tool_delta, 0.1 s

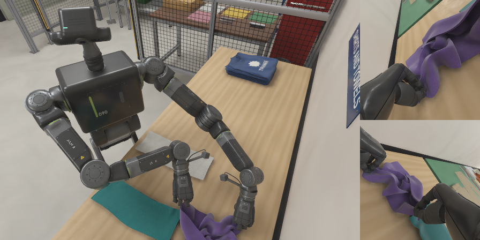R 26 860 376, 1 100 -9, 13 -9 -99, 0, tips 15 41 125, 21 47 125, 8 51 125, -12 47 121, -27 49 109. L 230 944 324, 3 100 -2, 32 0 95, 0, tips 16 -40 124, 21 -47 125, 4 -53 126, -12 -47 121, -27 -49 110. Base. Camera 1761, 0 72 69, 100 0 0

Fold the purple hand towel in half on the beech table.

R500500500t506545472i497477487m496487493r500500500l500501500 L502501504499500500501t506459474i497521488m501514493r500500500l500500500
